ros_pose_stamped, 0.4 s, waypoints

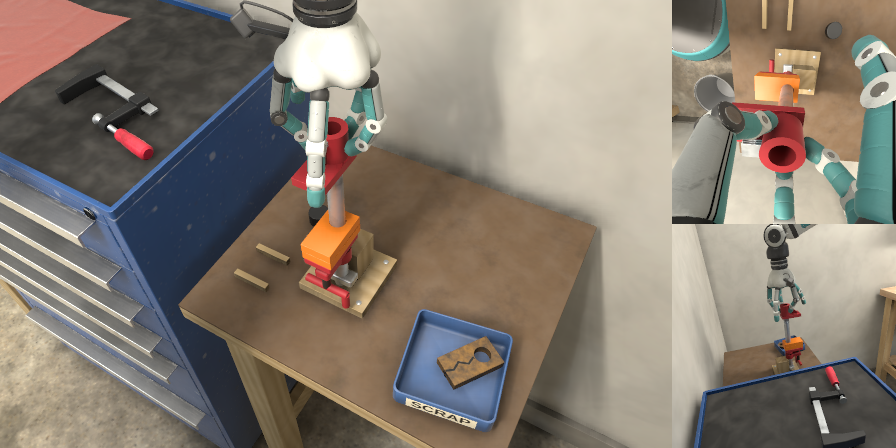R 646 -12 1077, -4 -2 -100, 84 -55 -2, 30, tips 0 -23 146, 89 -29 145, 13 19 146, -14 20 146, -89 -29 145. Base. Camera 338 -395 1504, 40 51 -76, 74 -67 -5
pose: {position: {x: 0.6457, y: -0.0117, z: 1.0767}, orientation: {x: -0.880, y: -0.475, z: 0.020, w: 0.001}}
gripper: {position: 0.0304}
thumb: {thumb_x: 0.0000, thumb_y: -0.0229, thumb_z: 0.1463}
index: {index_x: 0.0892, index_y: -0.0291, index_z: 0.1448}
middle: {middle_x: 0.0129, middle_y: 0.0185, middle_z: 0.1457}
ring: {ring_x: -0.0139, ring_y: 0.0197, ring_z: 0.1464}
little: {little_x: -0.0890, little_y: -0.0288, little_z: 0.1448}
base: {forward: 0.0000, left: 0.0000, turn_left: 0.000}

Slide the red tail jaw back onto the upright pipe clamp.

pose: {position: {x: 0.6462, y: -0.0114, z: 1.0236}, orientation: {x: -0.879, y: -0.476, z: 0.020, w: 0.001}}
gripper: {position: 0.0154}
thumb: {thumb_x: 0.0000, thumb_y: 0.0016, thumb_z: 0.1318}
index: {index_x: 0.0896, index_y: -0.0294, index_z: 0.1445}
middle: {middle_x: 0.0029, middle_y: 0.0016, middle_z: 0.1357}
ring: {ring_x: -0.0029, ring_y: -0.0023, ring_z: 0.1333}
little: {little_x: -0.0891, little_y: -0.0289, little_z: 0.1447}
base: {forward: 0.0000, left: -0.0001, turn_left: 0.000}
